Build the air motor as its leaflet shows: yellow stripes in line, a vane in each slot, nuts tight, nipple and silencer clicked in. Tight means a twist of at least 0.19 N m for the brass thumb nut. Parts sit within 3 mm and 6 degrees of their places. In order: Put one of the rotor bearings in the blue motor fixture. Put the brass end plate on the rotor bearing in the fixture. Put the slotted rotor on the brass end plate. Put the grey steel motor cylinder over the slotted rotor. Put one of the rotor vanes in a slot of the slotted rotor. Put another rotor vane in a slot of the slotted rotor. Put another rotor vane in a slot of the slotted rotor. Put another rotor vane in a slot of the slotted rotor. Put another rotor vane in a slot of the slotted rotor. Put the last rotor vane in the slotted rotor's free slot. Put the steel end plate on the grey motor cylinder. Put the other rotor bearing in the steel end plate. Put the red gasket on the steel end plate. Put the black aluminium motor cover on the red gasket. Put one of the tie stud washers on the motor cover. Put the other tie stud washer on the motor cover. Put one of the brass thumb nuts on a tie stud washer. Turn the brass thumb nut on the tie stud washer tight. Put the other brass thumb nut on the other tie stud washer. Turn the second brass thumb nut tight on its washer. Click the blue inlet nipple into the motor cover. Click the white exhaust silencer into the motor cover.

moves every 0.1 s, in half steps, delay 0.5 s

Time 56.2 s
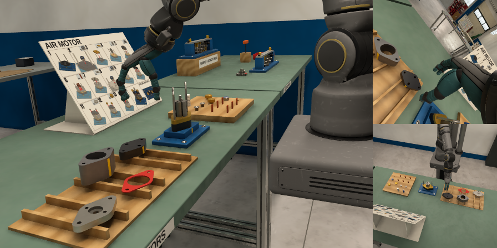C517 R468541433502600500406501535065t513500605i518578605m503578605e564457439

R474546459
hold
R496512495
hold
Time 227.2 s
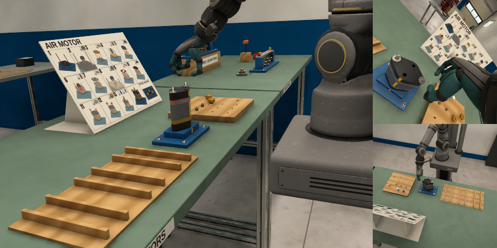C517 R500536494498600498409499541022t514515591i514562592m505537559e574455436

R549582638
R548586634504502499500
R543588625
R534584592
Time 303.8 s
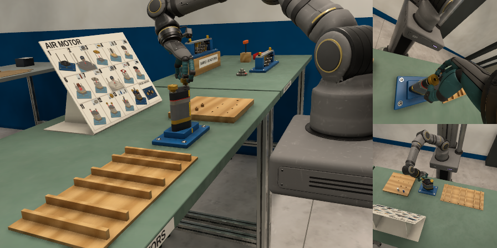C517 R498541486500600500543500410018t513518591i514560591m506536562e553481475

R500498500500506500500t501505500
R500500500500514500500i501495500
R500500500500534500500t500498500i501495500
R500500500500558500500t500499499i500499500
R500500503500590500500t500504498i500497498m500500499
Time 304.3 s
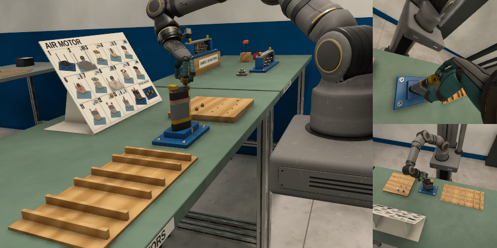C517 R498541486500600500543500410014t514521590i514557591m506536562e553481475

R498498504500616500500t501509497i501494497m500500497
R500498503500632500500t501509497i501493496
R500498503498640501500t502509497i502491497m500500497
R501498502498644501500m500500497
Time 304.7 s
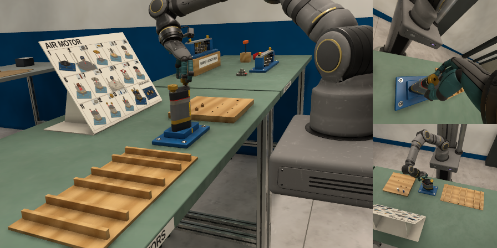C517 R498541485500600500523500403013t514520590i515555592m506536562e555479475

R501498502498644501500t502509497
R501498502500644500500i501491496m500500497
R503500500500644500500
R503500500500644500500
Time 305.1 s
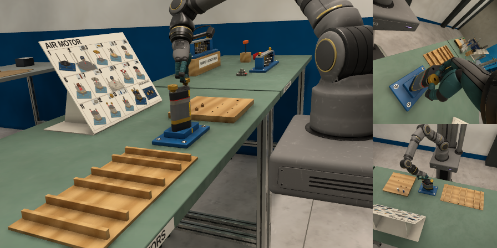C517 R497541486500600500454500411011t514522590i515554591m506536559e566470470

R503500500500640500500m500500498
R503500500500624500500
R503500500500604500500
R502500499501588502500m500501499
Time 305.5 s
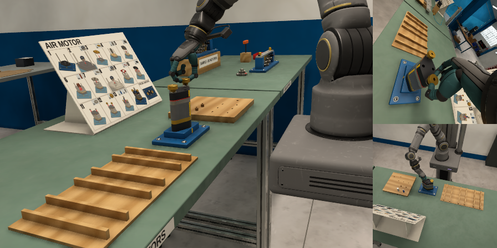C517 R498541486500600500407500462011t514522591i515554592m506536556e573459453

R502500499501580502500
R500498497501576502500e486502455
R499498498501574502500
R499498498501576502500
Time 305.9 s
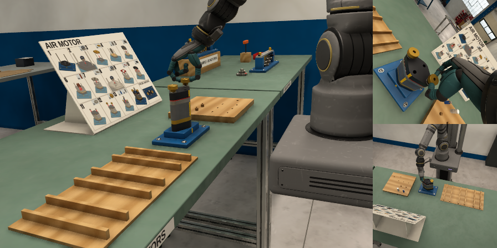C517 R498541487501600499408501538010t514522591i515555591m506536554e574455436

R499498498503586500500e438518424
R500498500502606499500
R500500500502626499500
R499502498502638499500
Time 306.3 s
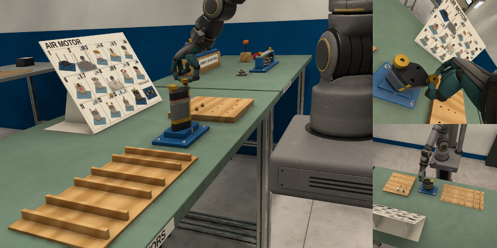C517 R498541487500600499428501569011t514523591i515555592m506537553e573455429

R499502498502642499500
R499502498499642498500
R499502498499642498500
R499502498499642498500e390588540
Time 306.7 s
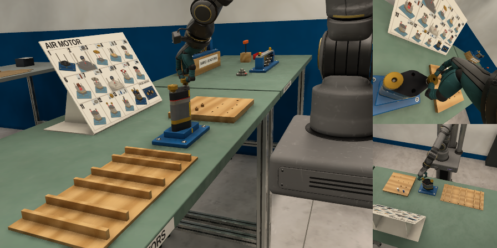C517 R499540486499600500475500597011t514522591i515554592m506537553e561459415

R499502498499642498500
R497502500500644500500
R497502500499630498500
R497502500497606500500
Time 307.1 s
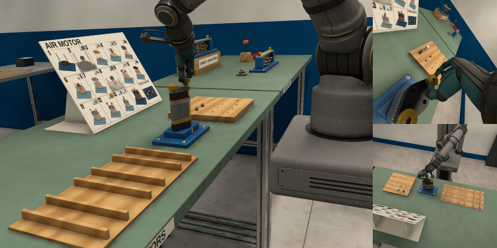C517 R499540486499600500560500580011t514522591i515554592m506537553e540474407

R498502501497572500500
R500500500497540500500
hold
hold
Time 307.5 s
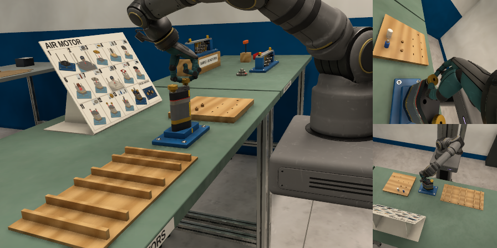C517 R498541486500600501597500524011t514522591i515554592m506537553e525486418

hold
R501500502500500500500
hold
Rt501507497i501493497
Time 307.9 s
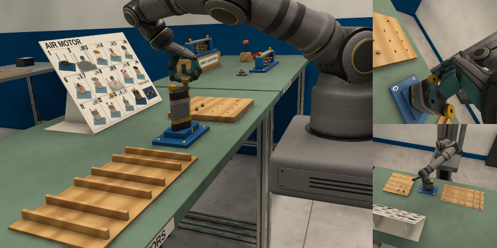C517 R498541485500600500600500492011t514522591i515554592m506537553e522490425

R501500502500496500500t500502499i500497499
R501500502500490500500t500499500i500501500e505490496
R501500502500468500500t500498500
R501500502498444501500t500498500i500502500
R501498502500410500500t500497500i500502500
R501498502500384500500t500496500i500504500
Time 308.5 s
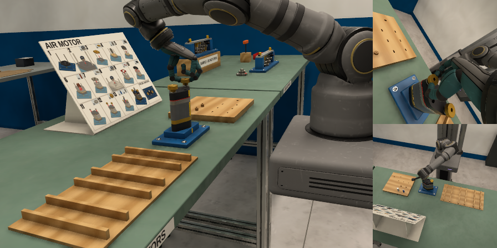C517 R498541486500600500600500492011t514522591i514555592m506537553e522490425

R501498502500366500500e572432416
R501498502502358499500t500499500m500499504
R501498502502356499500m500500505
R501500502502356499500i499501500m500500505e616410478
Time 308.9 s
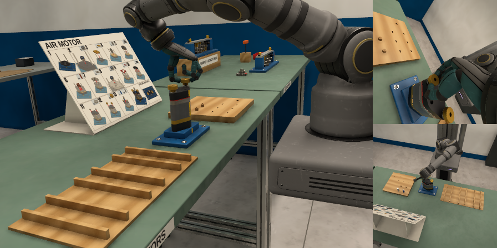C517 R498541486500600500598500518015t514520591i514557592m506537553e525487420

R500500503502356499500m500500505
R498500501502354499500m500500504
R498500501500354500500
R497502500500360500500
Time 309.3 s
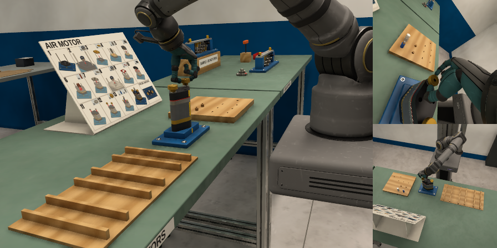C517 R499540486499600500551501586018t514517591i515560592m506537557e537475407

R499506498500378500500m500500501e608454611
R499510498500400500500
R500510500500416500500
R500508503500422500500
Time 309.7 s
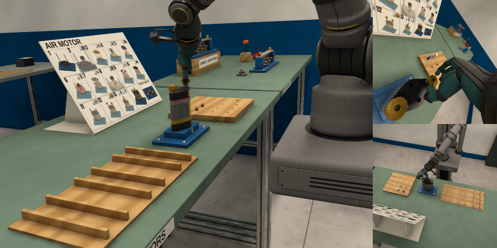C517 R498540487500600500483500599019t514518591i514561592m506537561e558461412

R499504506502422499500
R498500507502418499500
R496498505501414502500
R496498501500398503500
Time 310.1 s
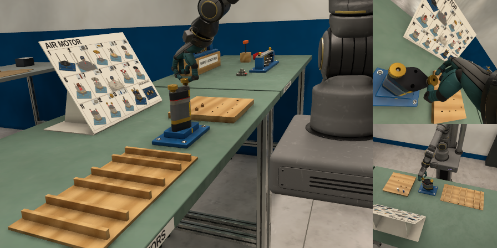C517 R498540486500600500429500570019t514518591i514561592m506537562e573455428

R496498501500380503500
R496498501500366503500
R498498501500358503500
R500500500500356503500
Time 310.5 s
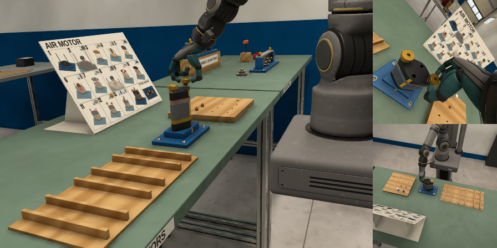C517 R498541486501600500404501527019t514518591i514561592m506537562e574455435

R501500502500356500500
R501502502500358500500
R501502502500358500500
R503502500500358500500
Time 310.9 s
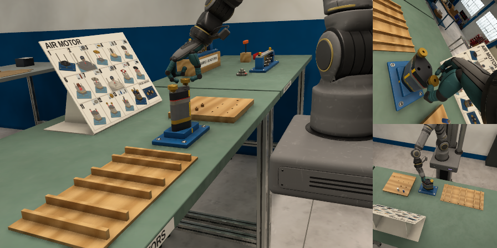C517 R497541486500600500406500465019t514518591i514561592m506537562e572458451

R503500500500358497500
R502500499500378497500
R500500500500404497500
R500500500502438499500
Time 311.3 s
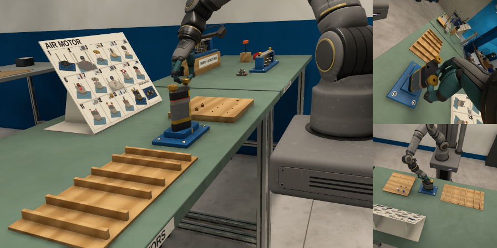C517 R498541486499600500470500405019t514518591i514561592m506537562e565469468

hold
hold
R500498500
hold
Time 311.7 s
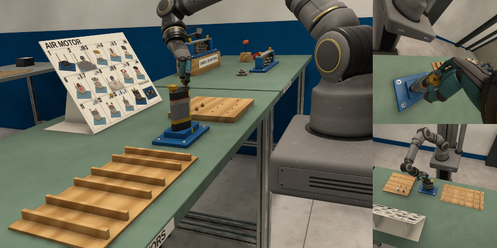C517 R498541486500600500534500406019t514518591i514561592m506537562e554478473

hold
Rt501505500i501495500
R500500500500502500500
R500500500500506500500i501495500
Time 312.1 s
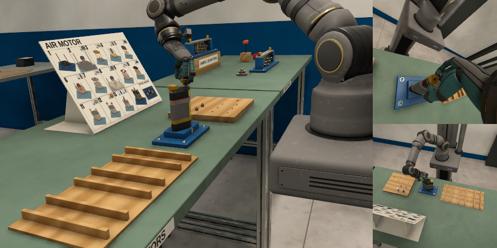C517 R498541486500600500543500410019t514518591i514561592m506537562e552480473

R500500500500514500500t500502500i501495500
R500498500500534500500t499497500i500497500
R500498500500558500500t499501498i500497498
R500500503500590500500t500505497i500494496m500500497
R500500503498616501500t501509497i502492496
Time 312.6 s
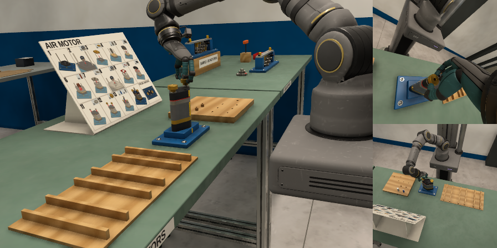C517 R498541486500600500541500409012t515521591i515556592m506537562e552480473

R500498503498632501500
R500498503498640501500t501509497i502490496m500500497
R501498502498642501500
R501498502498644501500m500500497
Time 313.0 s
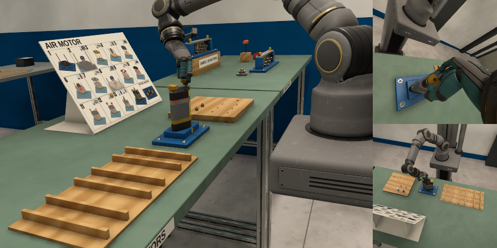C517 R498541486500600501508501400011t514521590i515554591m506537561e556477473

R501500502500644500500m500500497
R502500503499644498500
R503500500500644500500
R504500502500642500500m500500498
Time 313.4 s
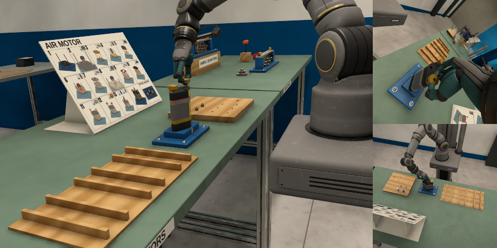C517 R497541486500600500445500416011t514522591i515554592m506537558e567466465

R504500499500624500500
R504500499500602500500
R502500499501586502500
R502500499501578502500
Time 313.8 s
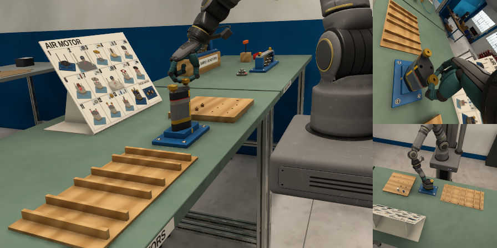C517 R498541486501600500402501481011t514522591i515554592m506537555e573457447

R500500497501574502500e490500460
R499500498501574502500
R499498498501574502500e467506452
R499498498503586500500
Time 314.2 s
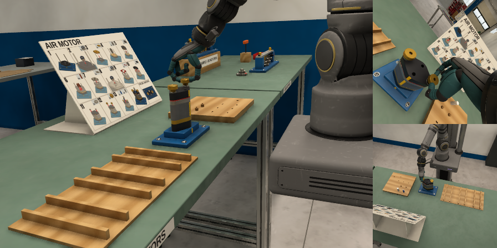C517 R498541487501600499412501548010t514523590i515555592m506537553e574455434

R500498500502604499500e412530406
R500500500502624499500
R499502498502636499500
R500502497500642500500
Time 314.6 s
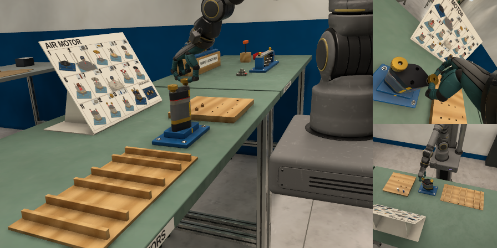C517 R498541486500600499435501576010t514523591i515555592m506537553e572455428

R499502498500642500500e373588470
R499502498499642498500
R499502498499642498500
R499502498499642498500
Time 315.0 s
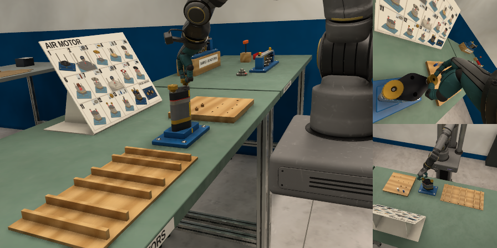C517 R499540486500600500492500600011t514522591i515554592m506537553e556461412

R497502500498642501500e414576582
R497502500497632500500e437558592
R497502500497608500500
R498502501499576498500
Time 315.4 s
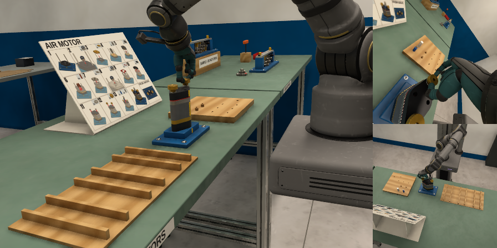C517 R499541486500600501566500575011t514522591i515554592m506537553e536475409

R498500501499544498500
hold
hold
hold
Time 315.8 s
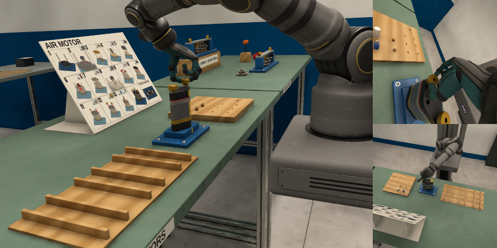C517 R498541486500600500599500511011t514522591i515555592m506537553e525486422

hold
R500500500498496501500t502506498i501492497m500501499
R501500502500490503500t500502499i500497499m500501500
R501500502500468503500t500499500i500501500m500499500e513482478
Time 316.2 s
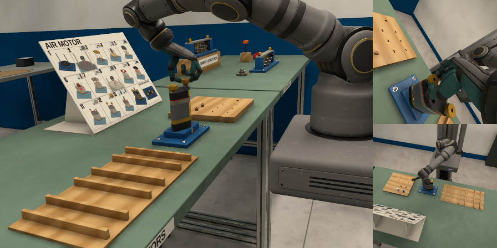C517 R498541485501600500600499492011t514522591i515555592m506537553e523488426

R501500502500442500500m500499501
R501498502500410500500t499498500i500502500
R501498502500384500500t499497500i500502500e556442425
R501496502500366500500t499495500i500504500
R501496502502358499500
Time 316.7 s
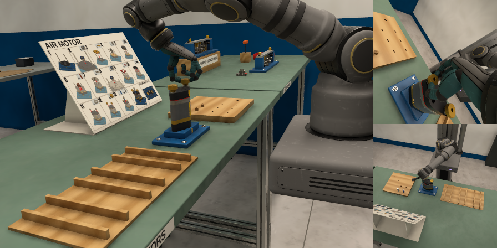C517 R498541486500600500600500497011t514522591i515555592m506537553e523488425

R501498502502356499500t500499500i499503500m500500504e609412459
R500500503502354499500m500500505
R500500503500354500500m500500505
R500500503500356500500m500500505
